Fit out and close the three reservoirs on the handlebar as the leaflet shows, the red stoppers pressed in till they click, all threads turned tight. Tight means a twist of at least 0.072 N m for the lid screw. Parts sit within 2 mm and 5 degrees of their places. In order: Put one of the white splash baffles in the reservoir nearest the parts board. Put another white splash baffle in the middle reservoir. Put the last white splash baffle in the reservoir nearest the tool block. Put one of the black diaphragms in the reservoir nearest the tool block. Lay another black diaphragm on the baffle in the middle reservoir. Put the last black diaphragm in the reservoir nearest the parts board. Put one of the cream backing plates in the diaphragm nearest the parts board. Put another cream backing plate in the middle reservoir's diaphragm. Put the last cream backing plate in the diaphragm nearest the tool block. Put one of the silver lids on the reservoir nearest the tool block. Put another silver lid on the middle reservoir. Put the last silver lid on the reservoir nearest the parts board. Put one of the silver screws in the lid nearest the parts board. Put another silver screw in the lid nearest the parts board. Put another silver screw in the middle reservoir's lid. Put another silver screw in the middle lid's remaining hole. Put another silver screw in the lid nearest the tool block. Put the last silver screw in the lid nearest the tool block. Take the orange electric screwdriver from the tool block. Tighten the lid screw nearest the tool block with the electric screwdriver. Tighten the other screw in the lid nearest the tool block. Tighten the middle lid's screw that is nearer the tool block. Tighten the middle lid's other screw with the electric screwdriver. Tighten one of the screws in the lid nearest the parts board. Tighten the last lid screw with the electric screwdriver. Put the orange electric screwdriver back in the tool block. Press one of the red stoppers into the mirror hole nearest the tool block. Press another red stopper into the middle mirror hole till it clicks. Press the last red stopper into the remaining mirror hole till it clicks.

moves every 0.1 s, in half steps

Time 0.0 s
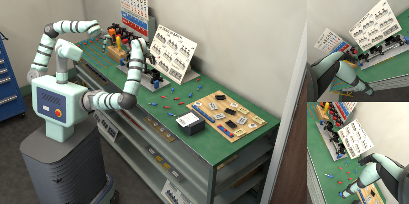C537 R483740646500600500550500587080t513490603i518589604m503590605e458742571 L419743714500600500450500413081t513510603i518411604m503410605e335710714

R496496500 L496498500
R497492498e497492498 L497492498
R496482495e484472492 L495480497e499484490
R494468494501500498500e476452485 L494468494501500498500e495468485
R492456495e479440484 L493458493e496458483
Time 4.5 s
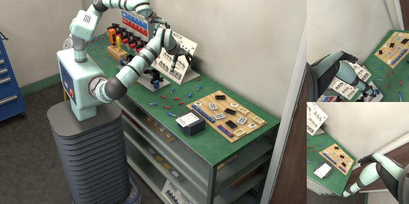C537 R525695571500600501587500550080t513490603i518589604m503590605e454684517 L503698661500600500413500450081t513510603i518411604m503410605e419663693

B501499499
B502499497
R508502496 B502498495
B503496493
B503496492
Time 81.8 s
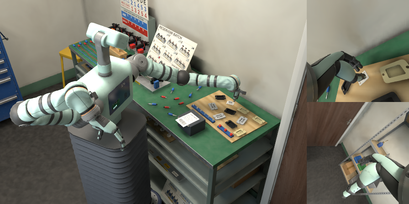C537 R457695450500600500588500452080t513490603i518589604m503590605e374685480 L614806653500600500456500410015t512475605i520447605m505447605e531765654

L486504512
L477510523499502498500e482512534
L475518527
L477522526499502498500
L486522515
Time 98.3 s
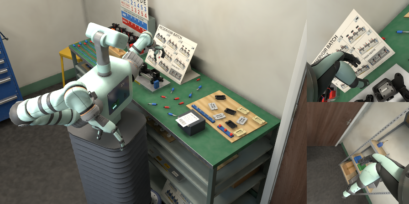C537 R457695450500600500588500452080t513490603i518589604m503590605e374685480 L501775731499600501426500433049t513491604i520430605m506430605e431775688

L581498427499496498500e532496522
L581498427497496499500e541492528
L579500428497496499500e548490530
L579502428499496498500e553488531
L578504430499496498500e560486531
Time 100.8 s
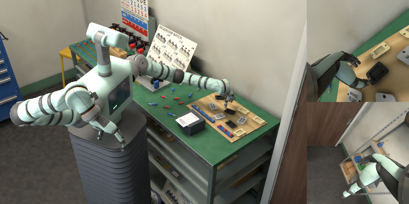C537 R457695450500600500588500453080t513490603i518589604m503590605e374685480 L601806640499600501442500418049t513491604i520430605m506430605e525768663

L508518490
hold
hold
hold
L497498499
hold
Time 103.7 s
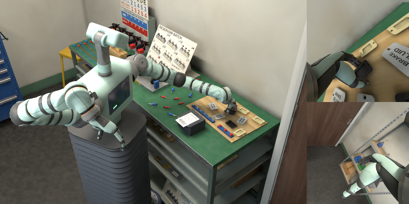C537 R457695450500600500588500453080t513490603i518589604m503590605e374685480 L604815635500600500442500419049t513491604i520430605m506430605e527770657

hold
hold
Lt500496500i500503500m500503500
Lt500495500i500505500m500505500
Lt500499500i500502500m500502500
Lt500497500i500501500m500501500
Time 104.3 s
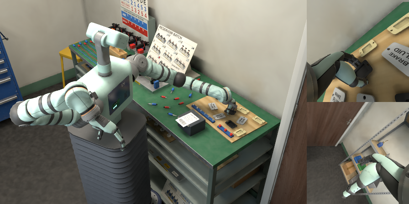C537 R457695450500600500588500452080t513490603i518589604m503590605e374685480 L604816635500600500442500419041t513487604i520434605m506434605e527770657

Lt500498500i500502500m500502500
Li500502500m500501500
Lt500498500m500501500
Lm500501500
L498496501t500498500i500502500
L498492501t500498500m500502500
L498486501t500498500
L498476501t500497500
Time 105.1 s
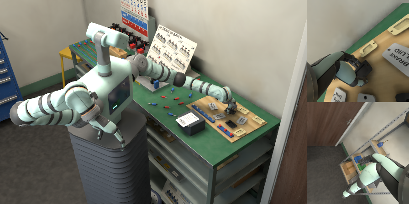C537 R457695450500600500588500452080t513490603i518589604m503590605e374685480 L604814635500600500442500419038t513486604i520436605m506436605e527770657

L498468501t500498500m500501500
L498462501
L498462501i500501500m500501500e508488504
L498470501
L498480501
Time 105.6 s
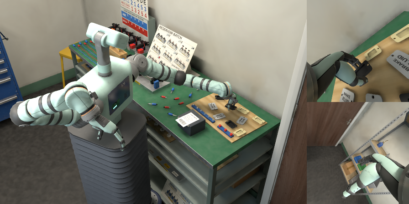C537 R457695450500600500588500452080t513490603i518589604m503590605e374685480 L604806635500600500442500419036t513485605i520436605m506436605e528768658

hold
L498496501
Lt500499500
hold
L497494502
L491476508
L481458515
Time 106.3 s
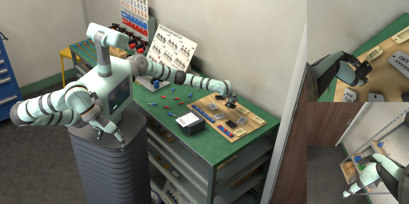C537 R457695450500600500588500453080t513490603i518589604m503590605e374685480 L603803636500600500442500419036t513485605i520437605m506436605e528768659

L462448533500502500500
L444446553500504500500
L432450564e457502571
L427456570501502502500
L423462572501504502500
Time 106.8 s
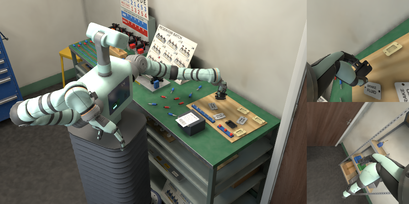C537 R457695450500600500588500453080t513490603i518589604m503590605e374685480 L588790649501600500440500420036t513485605i520437605m506436605e518768676

L423466572501504502500e443460593
L423470572e437426606
L421472572499504503500e427434591
L421474572e416466568
L421476572499504503500e409496548
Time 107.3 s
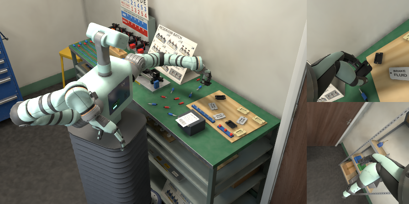C537 R457695450500600500588500452080t513490603i518589604m503590605e374685480 L567783669501600499437500423036t513485605i520437605m506436605e498757699

L419478573e403512535
L420480574502502503500e402516526
L420480574502504503500e398522514
L420482574501504502500e397528503
L420484574e399530494
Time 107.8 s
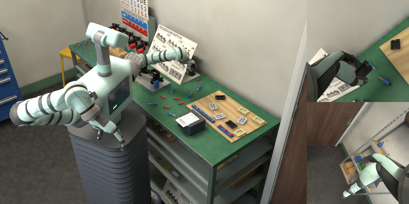C537 R457695450500600500588500452080t513490603i518589604m503590605e374685480 L546777689501600499433500425036t513485605i520437605m506436605e470763705

L420486574503502501500e404530484
L420488574501504502500e406530477
L420490574501504502500e415526471
L420490574e424524467
L420490574501502502500e433520466
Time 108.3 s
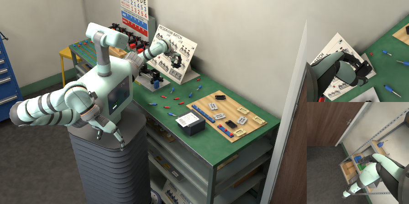C537 R457695450500600500588500452080t513490603i518589604m503590605e374685480 L524774709501600499431500428036t513485605i520437605m506436605e446771698

L420494574501504502500e440518466
L420496574501504502500e448514467
L421496572e458510471
L422496573503502501500e466506475
L422498573503504501500e472504480
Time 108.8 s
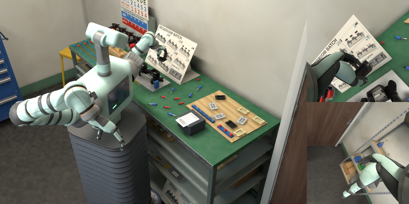C537 R457695450500600500588500452080t513490603i518589604m503590605e374685480 L501773729501600499428500430036t513485605i520437605m506436605e432775689

L422500573501504502500e479500488
L422500573e484496494
L423500572501502502500e487492499
L423502572501504502500e491490504
L423502572501504502500e494486509
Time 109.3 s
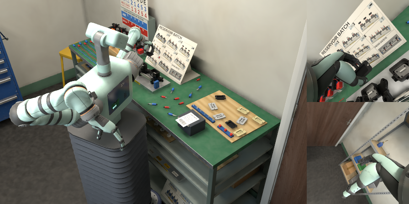C537 R457695450500600500588500453080t513490603i518589604m503590605e374685480 L479774749501600499426500433036t513485605i520437605m506436605e428773688

L423504572501504502500e497482514
L423504572e501478519
L423506572503502501500e504474524
L425508571503504501500e505466528
L430510568e504460531
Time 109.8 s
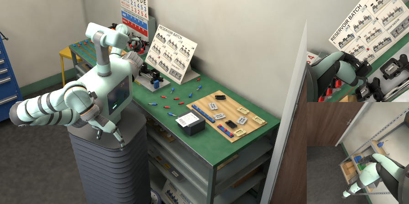C537 R457695450500600500588500453080t513490603i518589604m503590605e374685480 L457776769502600499423501436036t513485605i520437605m506436605e428766694

L437512560502502503500e509460530
L455512543
L475512527
L489506512
L499500503501500502500
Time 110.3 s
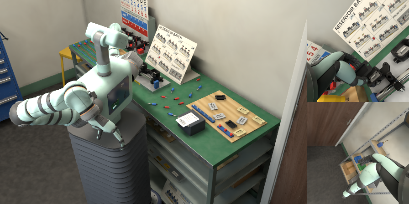C537 R457695450500600500588500452080t513490603i518589604m503590605e374685480 L446780780501600500422500437036t513485605i520437605m506436605e430758699

hold
hold
hold
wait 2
L503496498
hold
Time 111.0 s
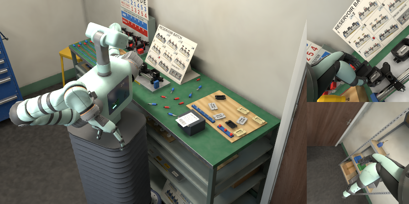C537 R457695450500600500588500452080t513490603i518589604m503590605e374685480 L446780780501600500422500437036t513485605i520437605m506436605e430758699

L503498498
hold
hold
L502496499
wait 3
L503514501
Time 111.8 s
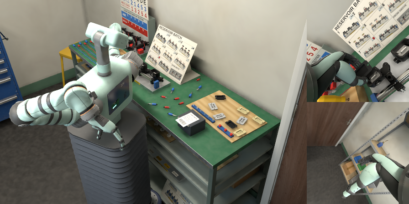C537 R457695450500600500588500452080t513490603i518589604m503590605e374685480 L446780780501600500422500437036t513485605i520437605m506436605e430758699

L503530501
L503538501
L503540501
L503538501501500502500
L503532498
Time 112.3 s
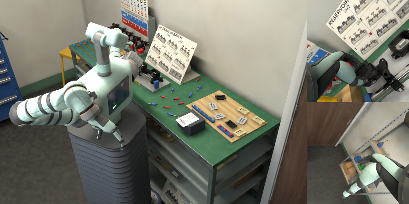C537 R457695450500600500588500453080t513490603i518589604m503590605e374685480 L446791781500600500422500437036t513485605i520437605m506436605e431762698

L503522498
L502512499
L501506497
L501504497
L502502499t500499500
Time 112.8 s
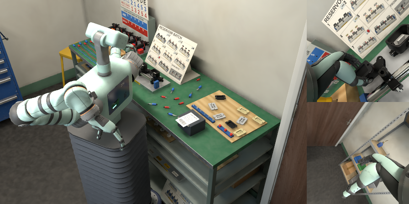C537 R457695450500600500588500453080t513490603i518589604m503590605e374685480 L447795780500600500422500437036t513485605i520437605m506436605e432764697

L502504499t500501500i500499500m500499500
L502506499t500502500i500498500m500498500
Lt500501500i500499500m500499500
Lt500501500
Lt500504500i500497500m500497500
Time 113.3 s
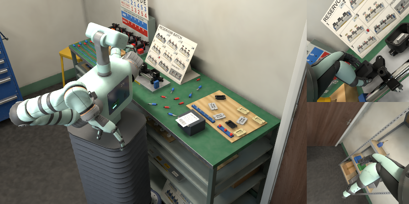C537 R457695450500600500588500452080t513490603i518589604m503590605e374685480 L447796780500600500422500437040t513487605i521434605m506434605e432764697

Lt500506500i500495500m500494500
Lt500505500
Lt500502500m500498500
hold
Lt500499500
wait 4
L502498499
hold
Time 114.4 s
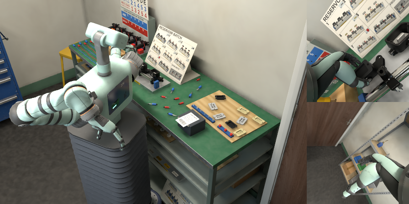C537 R457695450500600500588500452080t513490603i518589604m503590605e374685480 L446796780500600500422500437049t513491605i521430605m506430605e432764697

hold
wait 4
L503474498
L508450494e498492504
L525438480500502500500e497500499
L547434465e493510490
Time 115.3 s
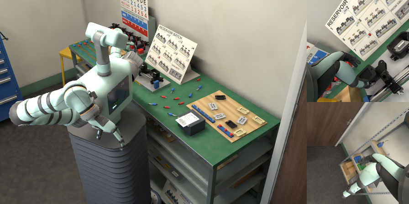C537 R456695450500600500588500452080t513490603i518589604m503590605e374685480 L449788779500600500422500438049t513491605i521430605m506430605e432764697

L565444450e494522485
L579458438499502498500e498528480
L586472434e501528480
L587480433497502499500e505526482
L586486431497504499500e506524484
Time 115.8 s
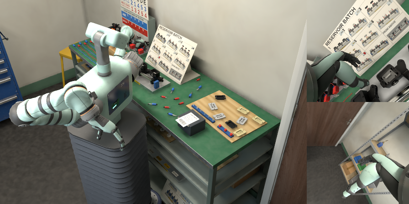C537 R457695450500600500588500452080t513490603i518589604m503590605e374685480 L469778763499600501421500438049t513491605i521430605m506430605e431771692

L585490429e507522485
L587492428e509520489
L587496428e513516494
L587498428499504498500e517514496
L585498427e520512498
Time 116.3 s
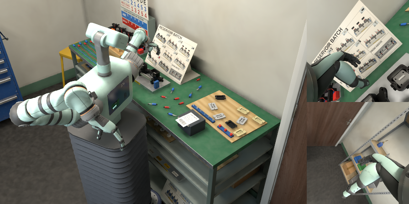C537 R457695450500600500588500452080t513490603i518589604m503590605e374685480 L492776744499600501420500440049t513491605i521430605m506430605e434776689

L584498425e524510503
L584500425497502499500e529508507
L582502424e533506509
L580502423499502498500e536506509
L579502421499504498500e541506510
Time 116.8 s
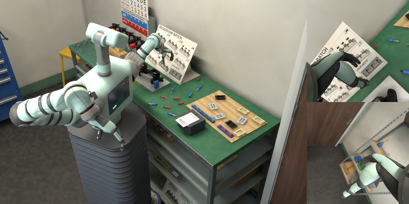C537 R457695450500600500588500452080t513490603i518589604m503590605e374685480 L512777725499600501419500441049t513491605i521430605m506430605e442779690

L577502421e545502513
L575504422e550500512
L574506420499502498500e555500513
L573506419e561500511
L570508418497502499500e564500509
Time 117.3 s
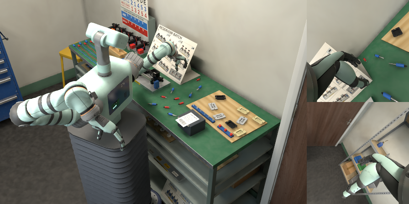C537 R457695450500600500588500452080t513490603i518589604m503590605e374685480 L535779701500600501418500442049t513491605i521430605m506430605e457779694

L570508418e573498503
L569510416499504498500e577498498
L566510416e578498493
L565512414e580500486
L565512414e583500477
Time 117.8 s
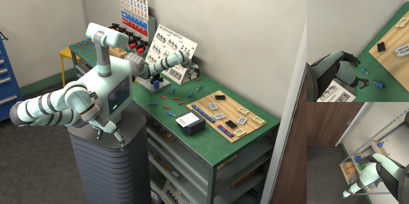C537 R457695450500600500588500452080t513490603i518589604m503590605e374685480 L554783678500600501417500444049t513491605i521430605m506430605e479778693

L562514414498502501500e582504468
L561516412498504501500
L561518412
L558518412499502498500
L555518411
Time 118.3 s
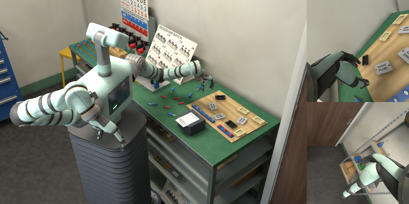C537 R457695450500600500588500452080t513490603i518589604m503590605e374685480 L570787656499600501417500445049t513491605i521430605m506430605e501779682

L555520411
L555522411497504499500
L554524409
L553526410
L551530412498504497500
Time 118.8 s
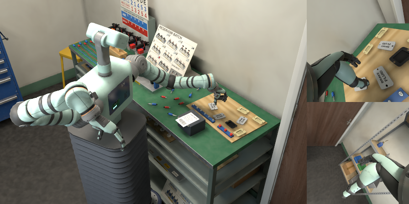C537 R457695450500600500588500452080t513490603i518589604m503590605e374685480 L587795629499600501416499446049t513491605i521430605m506430605e517779663

L551532412
L547536417
L541538426
L527536447
L514530471497504499500
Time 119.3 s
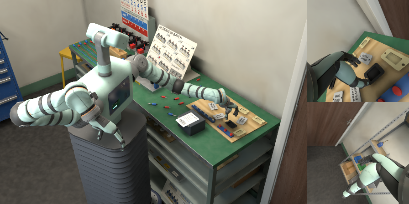C537 R457695450500600500588500452080t513490603i518589604m503590605e374685480 L599804609500600501415500447049t513491605i521430605m506430605e526776646

L504518488
hold
hold
hold
hold
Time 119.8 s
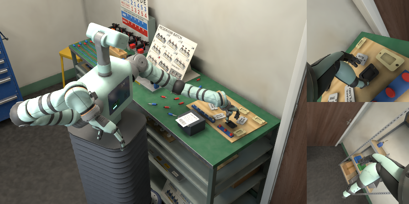C537 R457695450500600500588500452080t513490603i518589604m503590605e374685480 L600808606500600500414500448049t513491605i521430605m506430605e526776645

hold
hold
L496498505
hold
hold
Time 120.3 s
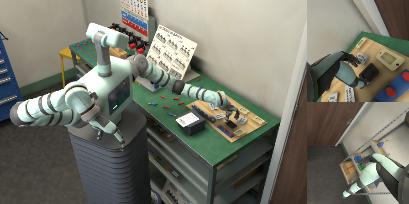C537 R457695450500600500588500452080t513490603i518589604m503590605e374685480 L600808607500600500414500448049t513491605i521430605m506430605e525776646

hold
hold
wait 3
L498514497502498499500
L498530494e502500496
L501530497
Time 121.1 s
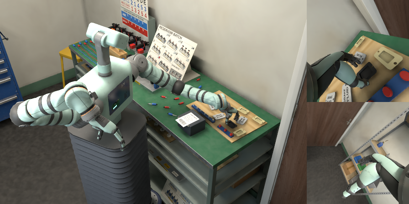C537 R457695450500600500588500452080t513490603i518589604m503590605e374685480 L600811606500600501415500448049t513491605i521430605m506430605e525776645

L500524500
L498514501
L497506502
hold
hold
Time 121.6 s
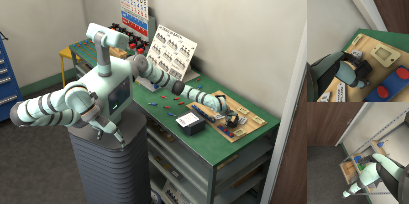C537 R457695450500600500588500452080t513490603i518589604m503590605e374685480 L600816606500600501415501448049t513491605i521430605m506430605e525777645

Lt500498500i499503500m500503500
Lt500495500i499505500m500505500
Li500505500m500505500
Lt500498500i500501500m500501500
Lt500498500i500501500m500501500
Lt500497500i500501500
hold
L499492503i500502500m500502500
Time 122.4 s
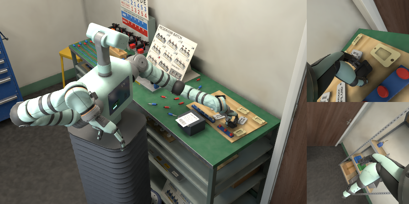C537 R457695450500600500588500452080t513490603i518589604m503590605e374685480 L600816606500600500415500448040t513486605i520434605m506434605e525777645

L499486503
L498476501t500498500i500502500m500502500
L498468501
L500462500
L498462501i500501500m500501500
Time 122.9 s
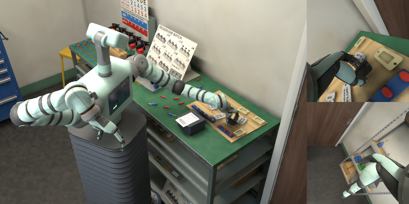C537 R457695450500600500588500452080t513490603i518589604m503590605e374685480 L600809606500600500415500448037t513485605i520436605m506436605e526776645

L498470501
L498482501i500501500m500501500
L498490501
hold
hold
hold
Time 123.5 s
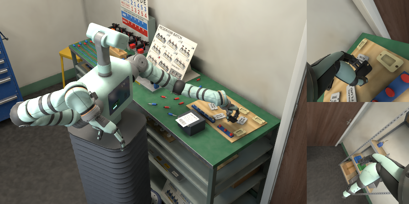C537 R457695450500600500588500452080t513490603i518589604m503590605e374685480 L600805606500600500415500448036t513485605i520437605m506436605e526775645

L496476508500506500500
L491454518500512500500
L478442539500516500500e492494549
L465438558500520500500e484494569
L456442574498522501500
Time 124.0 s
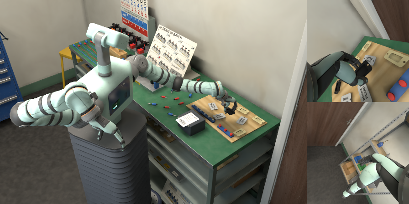C537 R457695450500600500588500453080t513490603i518589604m503590605e374685480 L595794613501600500409501458036t513485605i520437605m506437605e524775655

L453448583498522501500
L451454587501520502500
L448460587501518502500
L446464588501516502500
L446468588501516502500
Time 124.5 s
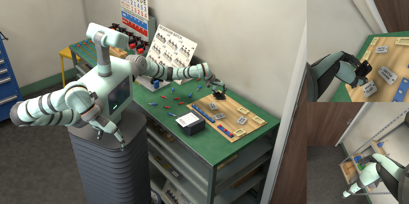C537 R457695450500600500588500453080t513490603i518589604m503590605e374685480 L582782636501600500403501476036t513485605i520437605m506437605e512772679

L445470589499514503500
L443472590499514503500
L440474590501512502500e423496550
L440476590501510502500e422504539
L439476588501508502500e422504532
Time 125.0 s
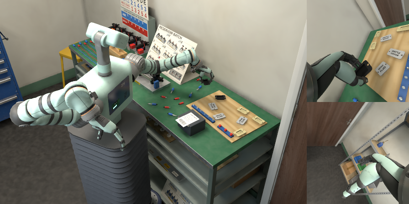C537 R457695450500600500588500453080t513490603i518589604m503590605e374685480 L566775660501600499401501489036t513485605i520437605m506437605e491770695

L439478588501508502500e423504526
L438480586501506502500e424504521
L436484587501504502500e425504515
L435484586e429504510
L435486586501502502500e431502506
